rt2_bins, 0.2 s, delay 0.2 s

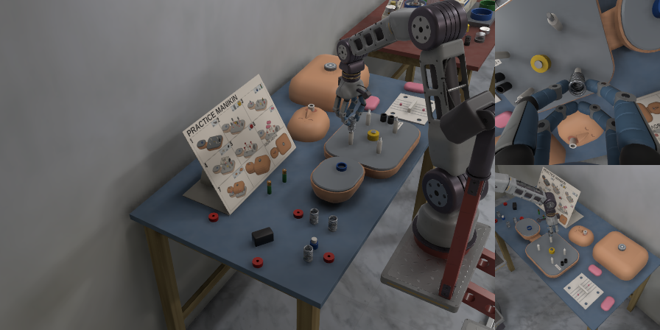R 730 -246 147, -1 -2 -100, 39 92 -2, 21, tips 18 -18 147, 18 19 147, -18 7 142, -18 -6 142. Base. Camera 129 1196 1108, 47 -65 -60, -83 -55 -5

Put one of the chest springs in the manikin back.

0 128 128 123 128 128 128 242 128 128 128 128 128 128 128 128 128 128 128 128 128 128 128
